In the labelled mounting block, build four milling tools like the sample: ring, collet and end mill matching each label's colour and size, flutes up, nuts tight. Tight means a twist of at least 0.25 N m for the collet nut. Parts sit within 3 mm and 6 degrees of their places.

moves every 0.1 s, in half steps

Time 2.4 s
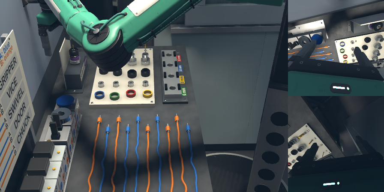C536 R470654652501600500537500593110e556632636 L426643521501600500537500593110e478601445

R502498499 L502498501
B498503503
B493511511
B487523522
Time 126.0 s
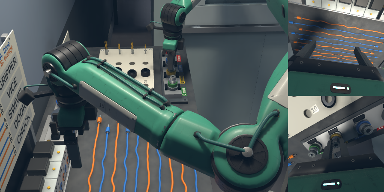C536 R523686557499600501527499596021e581601623 L463643401501600500501500600110e538601349

R496502499
R498498501
R500496500
R502496501
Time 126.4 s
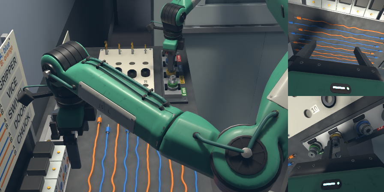C536 R523686557499600501527499596021e582600623 L463643401501600500501500600110e538601349

R504498501
R504500501
R504504499
R502504499
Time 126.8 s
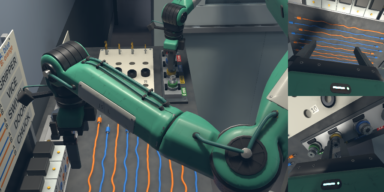C536 R524686558498600501528500596021e582600624 L463643401501600500501500600110e538601349

R502506499
R502508499
hold
R502506499
hold
R502504501
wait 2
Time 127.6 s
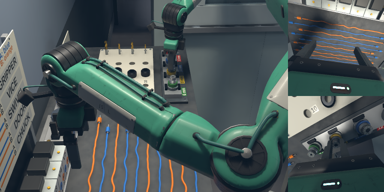C536 R524686558498600501527500596021e583600624 L463643401501600500501500600110e538601349

hold
R501504502
R499504504
hold
R499504504
R498504507
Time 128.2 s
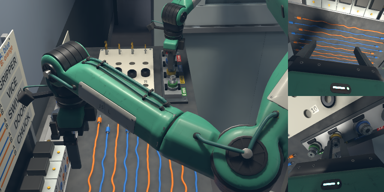C536 R524686558498600501527500596021e583600624 L463643401501600500501500600110e538601349

R498504509
R499506511
R497504511
R498504513
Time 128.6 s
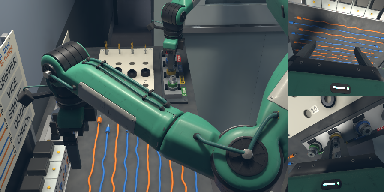C536 R523686558498600500527501596021e583599624 L463643400501600500501500600110e538601349

R498506515
R501506516
hold
R502506514
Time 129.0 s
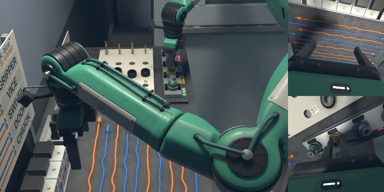C536 R523686558498600499527502596021e583599624 L463643400501600500501500600110e538601349

R503506510
R504506505
R505506503
R504506501
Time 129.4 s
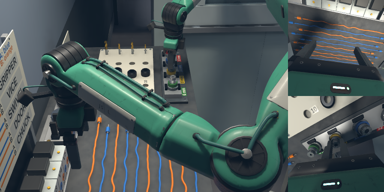C536 R524686558497600500527501596021e583599624 L463643401501600500501500600110e538601349

R504506501
R504504499
R503504503
hold
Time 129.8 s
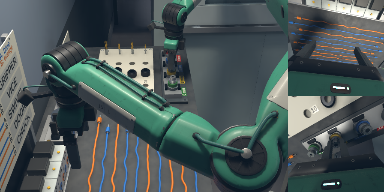C536 R524686558498600501528500596021e583600624 L463643401501600500501500600110e538601349

R503506503500502500500
hold
hold
R504504501
hold
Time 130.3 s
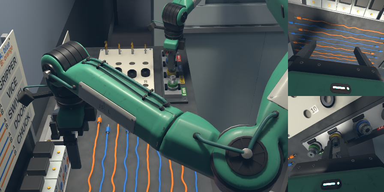C536 R524686558497600500528500596021e583600624 L463643401501600500501500600110e538601349

R505506503
R506506505
R507504504
R509504504
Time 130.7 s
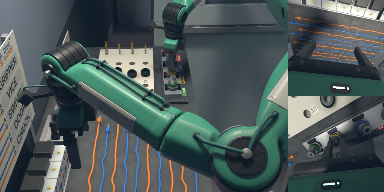C536 R524686558497600500528501596021e583599624 L463643401501600500501500600110e538601349

R509506504
R512506505
R514506504
R513506502
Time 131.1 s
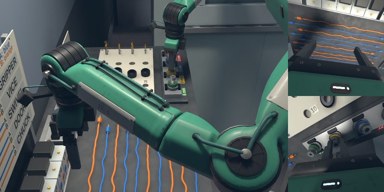C536 R524686558496600500528501596021e584599624 L462643400501600500501500600110e538601349

R517506501
R520506503
hold
R517506501
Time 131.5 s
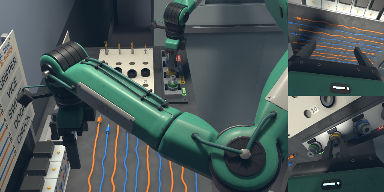C536 R524686558495600500528501596021e584599625 L462643401501600500501500600110e538601349

R513508500
R508508500
R504506499
R502506499
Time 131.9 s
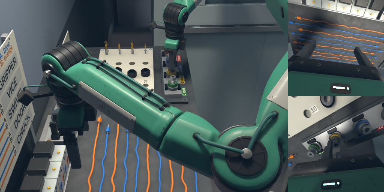C536 R524686558496600500528501596021e584599624 L463643401501600500501500600110e538601349

R500506500501500498500
R498506501
hold
hold
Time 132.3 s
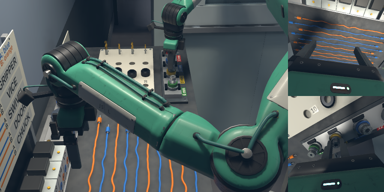C536 R524686558498600501528500596021e583600624 L463643401501600500501500600110e538601349

hold
R502504499
R503504497
hold
R505504494
R504504493
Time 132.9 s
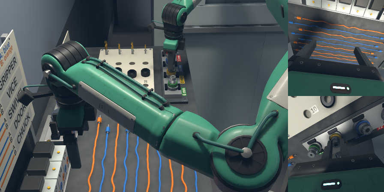C536 R524686558498600501528499596021e583600623 L463643401501600500501500600110e538601349

hold
R504506493
R504504491
R503504489498498501500
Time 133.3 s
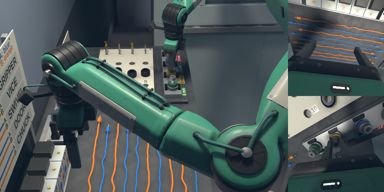C536 R524686557498600502528499596021e582601623 L463643401501600500501500600110e538601349

R501504489
R501504489
R500504487
R498504486
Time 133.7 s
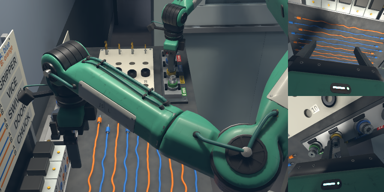C536 R524686557498600503528498596021e582601623 L463643401501600500501500600110e538601349

R497504484
hold
hold
R500490492498500501500
